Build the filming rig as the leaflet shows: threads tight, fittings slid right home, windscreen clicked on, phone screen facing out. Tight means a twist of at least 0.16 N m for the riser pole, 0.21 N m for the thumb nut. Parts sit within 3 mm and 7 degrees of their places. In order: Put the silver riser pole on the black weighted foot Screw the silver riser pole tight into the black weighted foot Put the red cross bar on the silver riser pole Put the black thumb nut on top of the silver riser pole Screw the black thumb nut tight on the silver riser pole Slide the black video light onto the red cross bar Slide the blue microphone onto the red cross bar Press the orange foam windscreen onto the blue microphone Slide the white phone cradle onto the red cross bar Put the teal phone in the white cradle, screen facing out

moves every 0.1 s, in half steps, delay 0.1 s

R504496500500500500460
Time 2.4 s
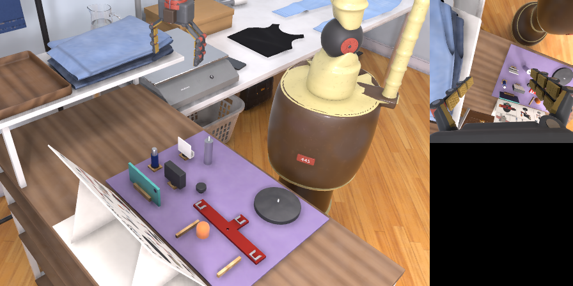C539 R476652544500600500591500458132e569537558

R506498499500496500460
R509502493500490500460
R518516484500478500500
R529532473500462500500
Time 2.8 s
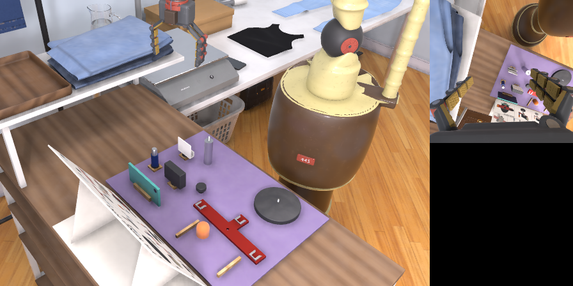C539 R477654542500600500594500465130e569537558

R538548461500446500460
R547558450498434500460
R551566444498426502460
R553568445498424502460
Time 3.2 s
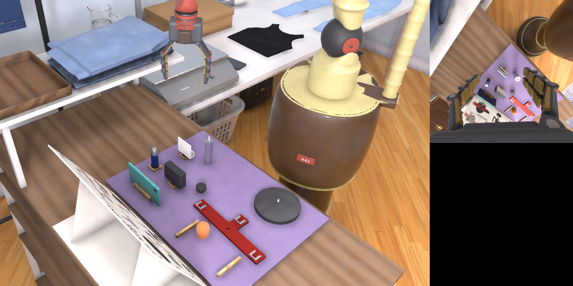C539 R486667532500600500599500511097e569538554

R553568445498424500460
R554568443498422500463
R551566446498426500500
R547558452498436500500
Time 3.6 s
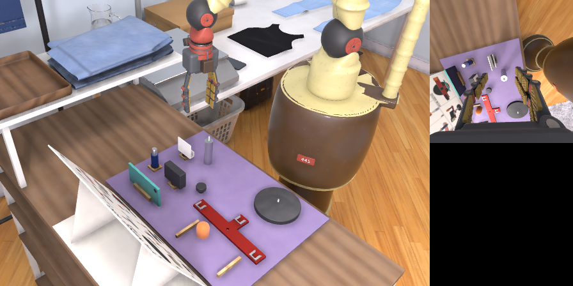C539 R495680521500600500582500557064e568540550

R538544461498448500500
R529532473498460500500
R520526484498474500500
R511520493498488500500
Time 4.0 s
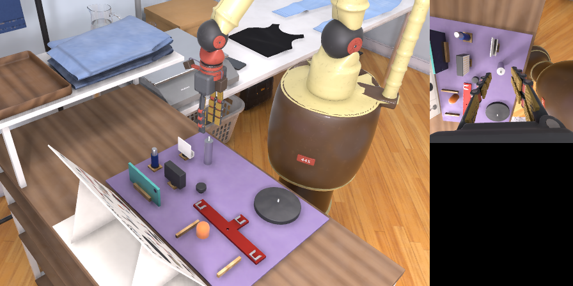C539 R502690513500600500556500583051e566543545

R504514496498496500500
R504508500
R502502500
hold
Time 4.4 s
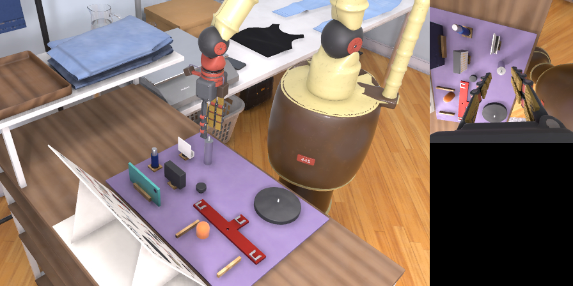C539 R503693512500600499554500584051e564545544

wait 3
R504496502
R506494503
hold
hold
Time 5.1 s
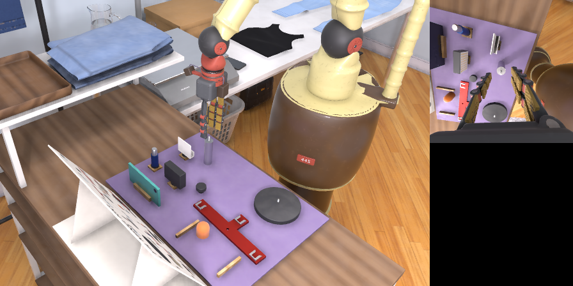C539 R503693512500600499554500584051e564545544

hold
R502506500
R502520500
R502538500
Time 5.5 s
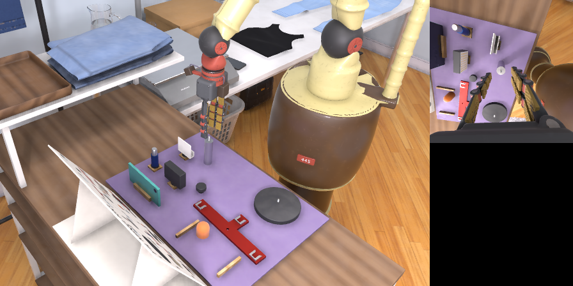C539 R503694512500600499554501584051e564545544

R502550500
R502550502
R502542502500500502489
R502528500
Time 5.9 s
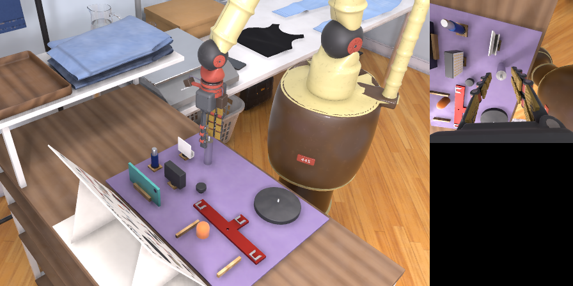C539 R503705512501600500554500584051e556551540

R502518500
R502510502
R502504502
hold
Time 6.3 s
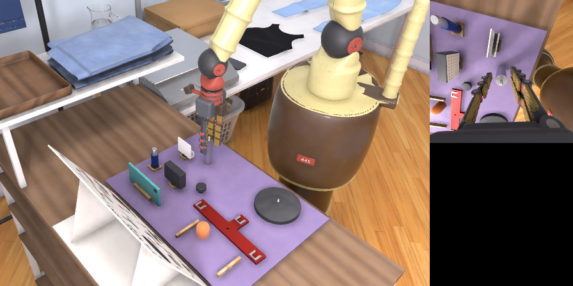C539 R503709512500600499554501584044e554552539

hold
R504496500500500500477
hold
hold
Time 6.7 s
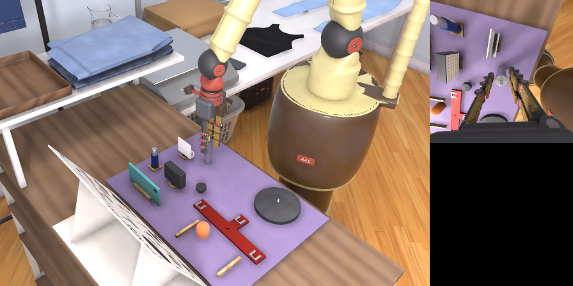C539 R503709512500600499554501584033e554552539

hold
hold
hold
hold
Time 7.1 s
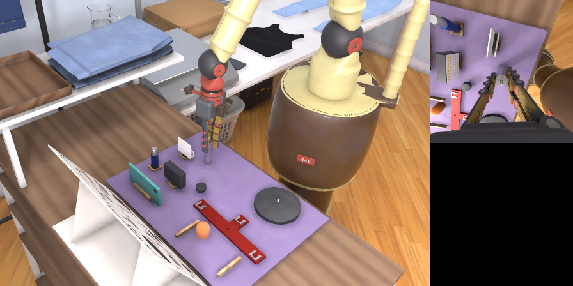C539 R503709512500600499554501584025e554552539

hold
hold
hold
R502488500
R502476500
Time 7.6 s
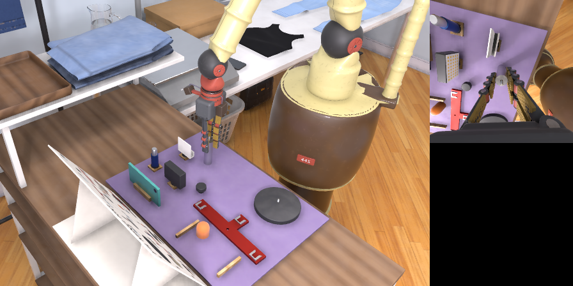C539 R503709512500600499554500584025e554552539

R502458502
R504448502
R502448500
R502458500
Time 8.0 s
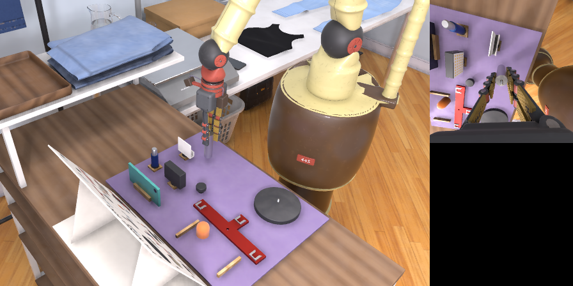C539 R503701512499600499554501584025e559549541

R502470500
R502478500
R502486500
R502490502
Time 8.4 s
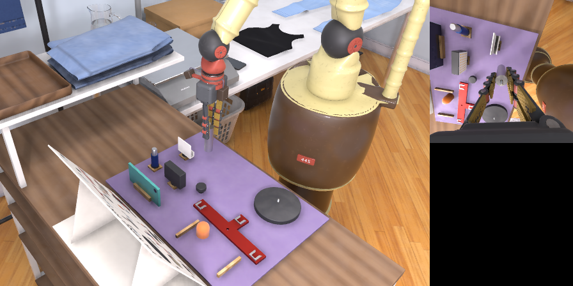C539 R503695512500600499554501584025e562546543

hold
hold
hold
R511496495500494500500
R519496486500486500500
